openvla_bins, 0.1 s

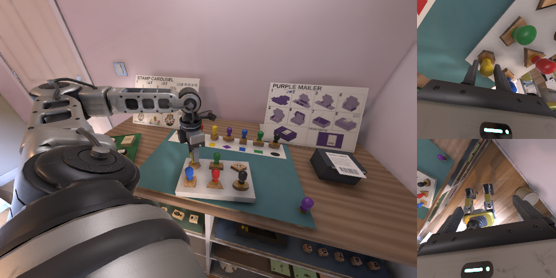R 303 59 -10, 0 82 57, 64 44 -63, 110. L -54 61 514, 0 82 57, 42 52 -74, 34. Base. Head 50 35. Camera 437, 0 -82 -57

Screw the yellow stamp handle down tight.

128 128 128 128 128 128 255 128 128 128 128 111 116 93 128 128 128 128 128
